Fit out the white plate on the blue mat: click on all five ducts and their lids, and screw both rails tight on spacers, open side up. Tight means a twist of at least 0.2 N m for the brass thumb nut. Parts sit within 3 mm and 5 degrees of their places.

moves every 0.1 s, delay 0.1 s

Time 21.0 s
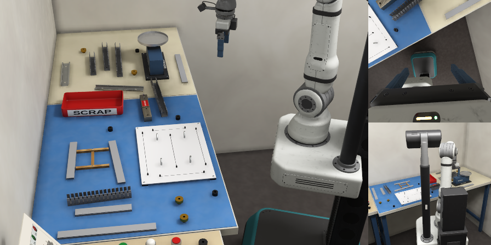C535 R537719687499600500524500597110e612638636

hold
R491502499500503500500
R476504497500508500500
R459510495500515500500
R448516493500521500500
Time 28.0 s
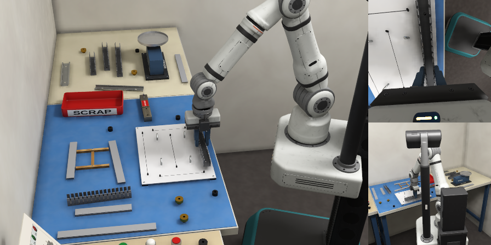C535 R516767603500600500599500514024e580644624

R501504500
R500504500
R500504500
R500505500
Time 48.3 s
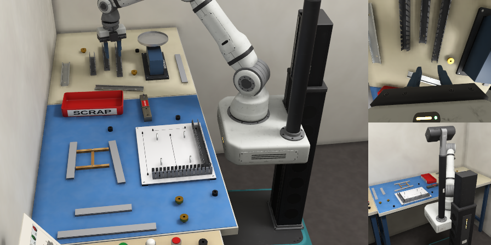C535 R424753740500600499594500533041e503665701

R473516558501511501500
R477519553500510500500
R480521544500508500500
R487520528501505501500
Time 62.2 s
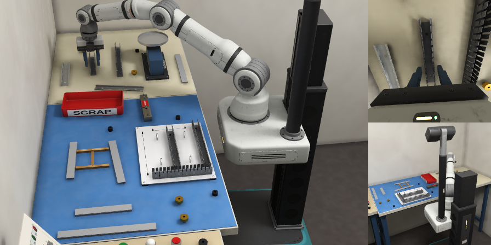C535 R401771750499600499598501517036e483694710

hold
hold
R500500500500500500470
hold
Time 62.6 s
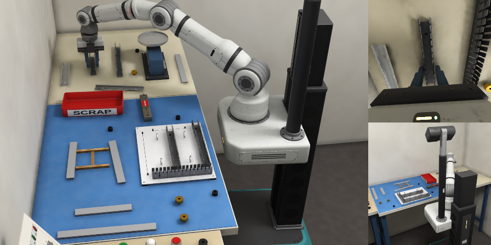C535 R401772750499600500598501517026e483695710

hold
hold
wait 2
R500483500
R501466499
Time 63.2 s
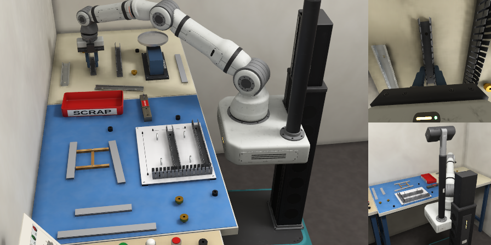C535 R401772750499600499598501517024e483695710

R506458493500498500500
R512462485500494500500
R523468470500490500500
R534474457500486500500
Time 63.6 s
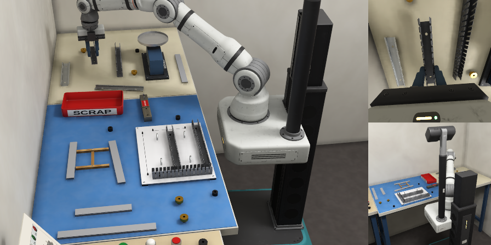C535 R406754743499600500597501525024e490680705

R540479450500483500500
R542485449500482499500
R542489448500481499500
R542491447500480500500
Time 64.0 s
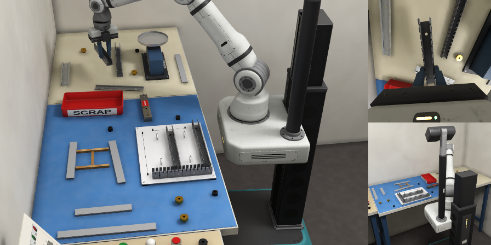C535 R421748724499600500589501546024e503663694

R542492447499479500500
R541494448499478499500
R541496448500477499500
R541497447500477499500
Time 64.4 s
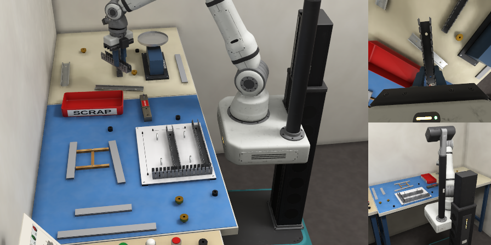C535 R439745702499600500570501572024e520649682

R542498447499477499500
R542499447499477499500
R541501448500478500500
R541502447500478500500
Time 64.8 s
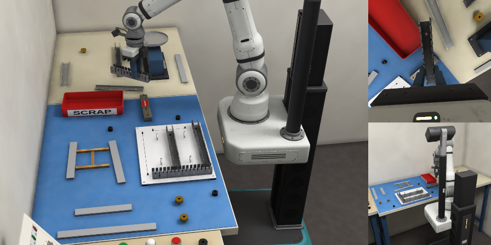C535 R458744679499600500542500591024e537641673

R541504447499478499500
R541505447499479499500
R540508448499481500500
R540511448499482500500
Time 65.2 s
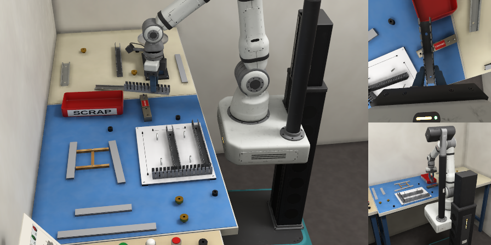C535 R476747657499600500512500599024e552638668

R538516451499484499500
R533521456500486499500
R522529470500490500500
R511533484499494500500
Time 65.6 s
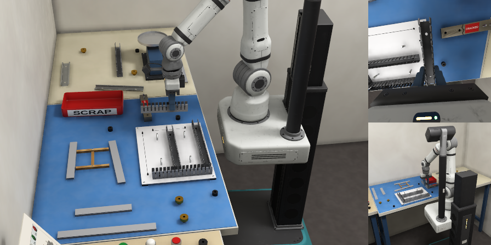C535 R492756637499600500488500599024e557638667

R504528493
R501518497
R500509500
R499504500
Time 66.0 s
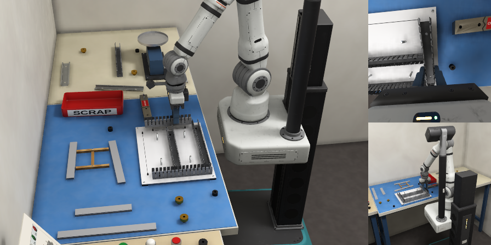C535 R494765635499600499486501599024e551639664

R499502500
hold
R500500500
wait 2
R500500500
hold
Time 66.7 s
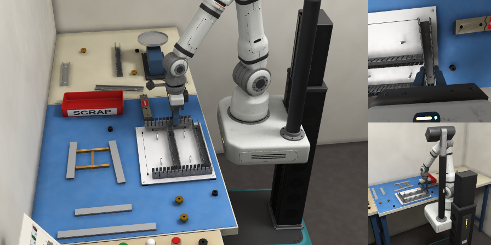C535 R493766635499600499486501599024e550639663

hold
R502501498
R503503497
R503504498
R501504500
R501504500
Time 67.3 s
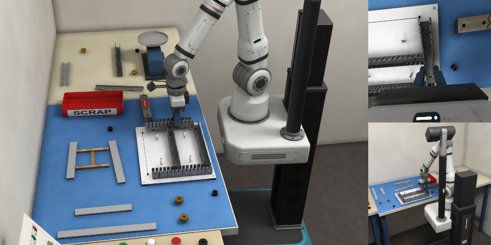C535 R494767634499600499486501599024e550639663

R500505500
R500505500
R500505500
R500507500
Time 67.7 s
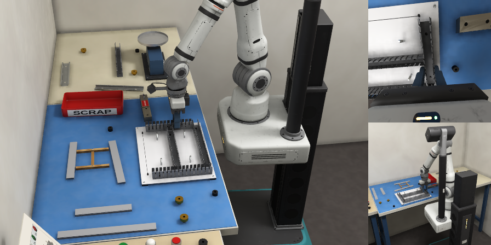C535 R494769634499600499486501599024e547639661

R500509500
R500512500
R500515500
hold
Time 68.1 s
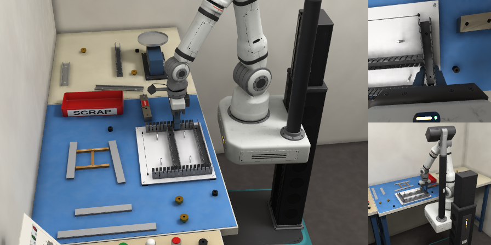C535 R494770634499600499486501599024e547639661

hold
hold
R500517500
R500518500
hold
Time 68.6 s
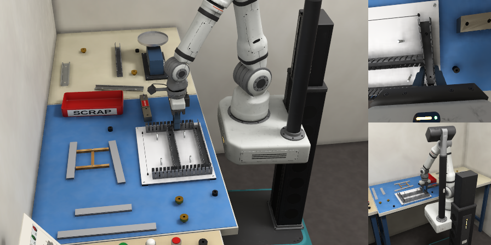C535 R494770634499600499486501599024e547640661

R500517500500500499500
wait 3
R500508500
R500500500
R500499500
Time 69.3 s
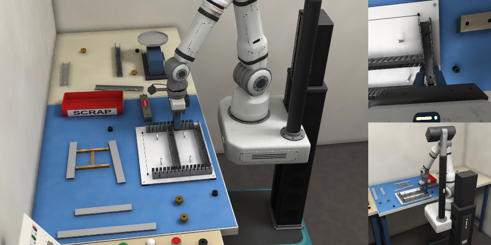C535 R494770634499600499486501599024e547640661

R500499500500500499510
hold
hold
hold
hold
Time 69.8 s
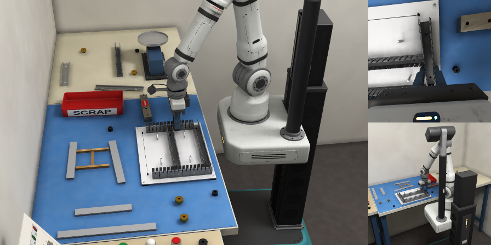C535 R494770634499600499486501599031e547640661

hold
R501500500
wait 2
R500500500
hold
R500497500
R500484500
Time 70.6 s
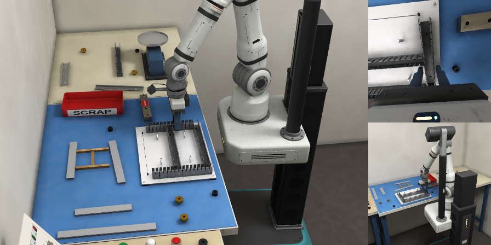C535 R494770634500600499486501599034e547639661

R499469502500501500507
R493463513500505500500
R486466526501509500500
R477474541501513500500
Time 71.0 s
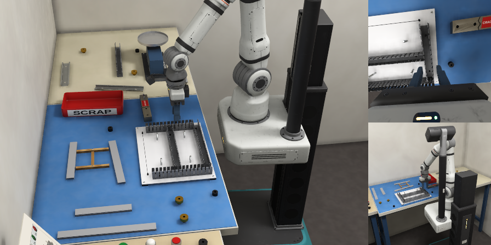C535 R492757638499600499491501600041e558638667

R472481552500517500500
R468487558500520500500
R467491560501522500500
R467494560501523500500
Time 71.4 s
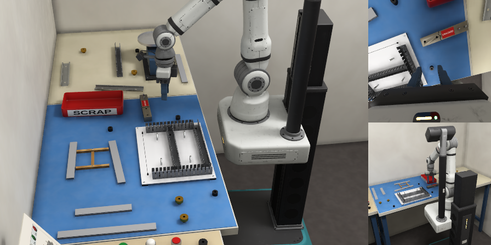C535 R480749660499600499517501599041e555638669

R468497561501524500500
R467499561501524500500
R467500561501525500500
R467502561501526500500
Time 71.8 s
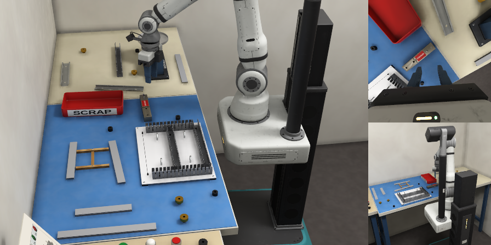C535 R468747682499600499546501589041e546639672

R467504561501526500500
R466506561501525500500
R466507561501525501500
R467509560501524501500
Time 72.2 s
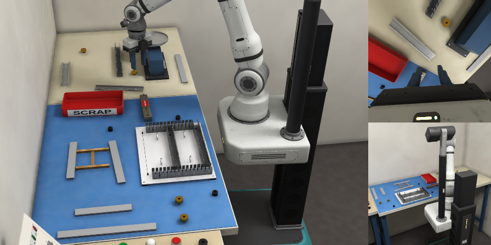C535 R454748708500600499575501566041e530644682

R467511560501523500500
R467515560501522500500
R468518558500520501500
R471522552500517501500
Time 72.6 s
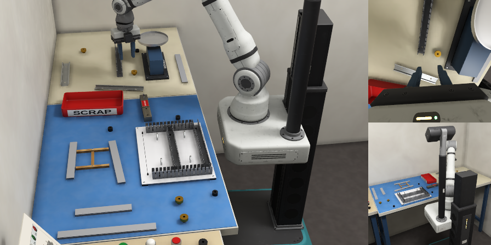C535 R438753737500600499594501533041e511658699

R475525543501514500500
R484524528501510500500
R492519513501506501500
R497511504
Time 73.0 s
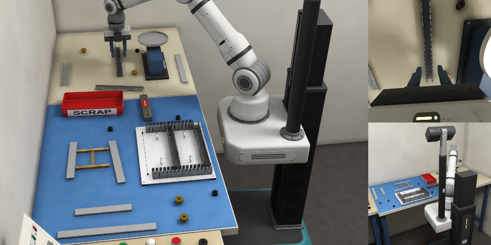C535 R429762753499600499599501515041e503669708

hold
hold
hold
hold
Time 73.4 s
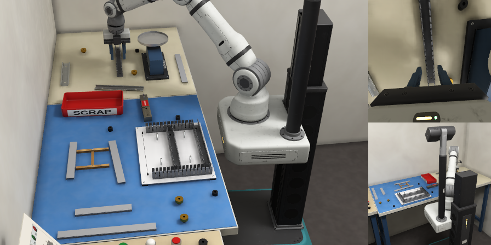C535 R429764753499600500599501514041e502669708

hold
R500505506
R499510512
R499514514500501500500
R499515510500501500489
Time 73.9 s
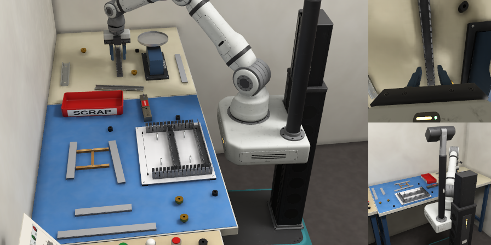C535 R429766755499600500599501514041e501671710

R499512506
R500510503
R500505501
hold
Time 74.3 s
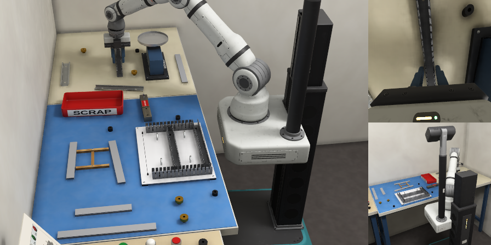C535 R428772759499600500599501513030e499674713

R500500500500500500470
hold
hold
hold
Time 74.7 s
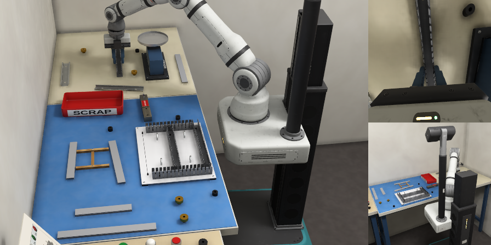C535 R428772759499600500599501513024e499674713

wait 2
R500484500
R501467498
R502460491
R504464481
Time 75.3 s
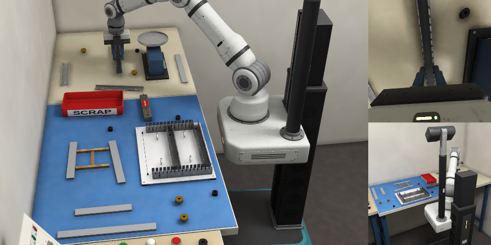C535 R428763758499600500599501513024e502670710

R508470464
R512476447
R514481439
R515486437
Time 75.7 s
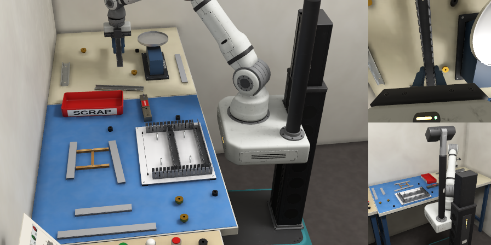C535 R432752744498600500599502513024e508661701

R515489437
R515491436
R514493436
R515494436
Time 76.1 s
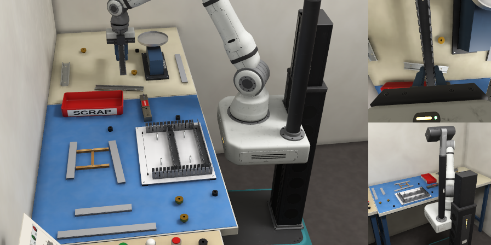C535 R438747717499600500599501513024e518650687

R515495436
R515496436
R514497436
R514497435
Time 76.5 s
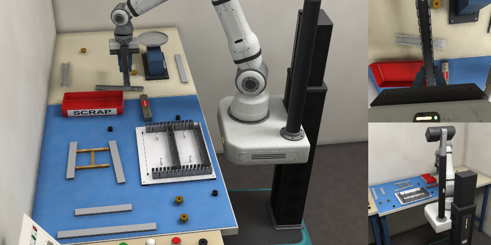C535 R446745686499600500599501513024e529644674

R514498435
R514499435
R514501436
R514502436
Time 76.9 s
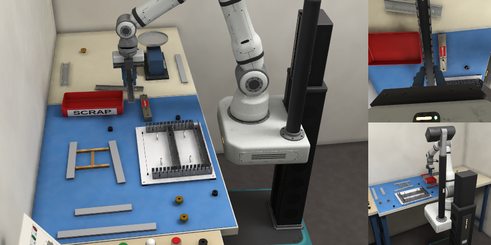C535 R451745661499600500599501513024e534642668

R514503435
R514503435
R514505435
R513506435
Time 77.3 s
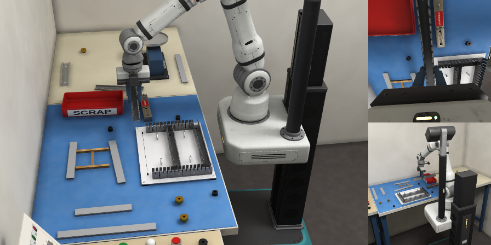C535 R458746634499600500599501513024e535642660

R513508435
R513511436
R512516439
R511521445
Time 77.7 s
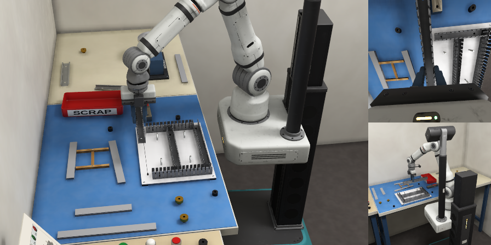C535 R464749607499600500599501513024e533645650

R508527462
R504531480
R501526493
R500517497
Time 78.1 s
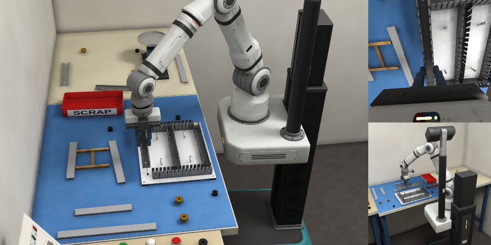C535 R468760590499600500599501513024e528649640

R500509499
R500505500
hold
R500501501
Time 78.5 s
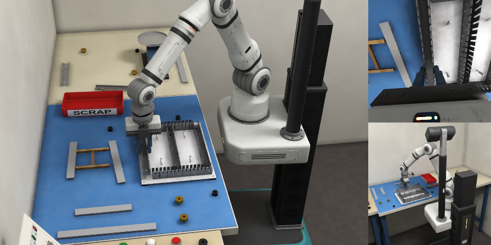C535 R468765589499600499599501513024e526651638

hold
R500501500
hold
hold
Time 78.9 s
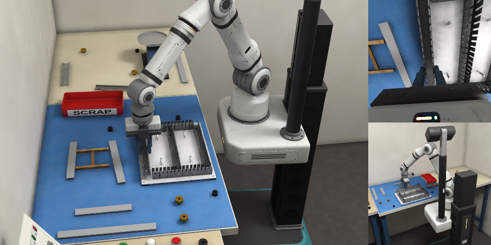C535 R468766590499600499599501513024e525651638

R500499500
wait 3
R502501500
R503503501
R503504501
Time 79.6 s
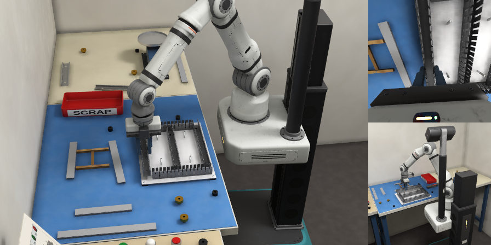C535 R469766589499600499599501513024e525651638

R501504500
R500504500
R500504500
R500504500
